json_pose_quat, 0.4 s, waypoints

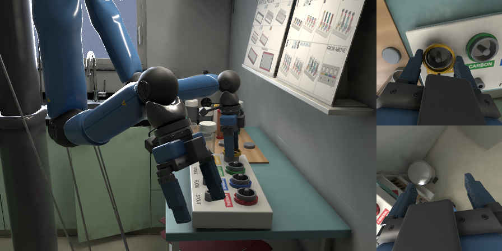R 376 -486 178, 34 -32 -88, -68 -73 0, 94. L 536 20 91, 10 -4 -99, -39 -92 0, 61. Base. Camera 310 -1028 486, 7 96 -28, 100 -7 2
{"right": {"position": [0.376, -0.486, 0.178], "rotation": [0.090, 0.903, -0.354, 0.225], "gripper": 0.094}, "left": {"position": [0.536, 0.020, 0.091], "rotation": [0.011, 0.979, -0.197, 0.053], "gripper": 0.061}, "base": [0.000, 0.000, 0.000]}

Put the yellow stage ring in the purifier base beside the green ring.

{"right": {"position": [0.376, -0.486, 0.177]}, "left": {"position": [0.535, 0.020, 0.082], "rotation": [0.012, 0.977, -0.202, 0.059], "gripper": 0.057}, "base": [0.000, -0.001, 0.000]}
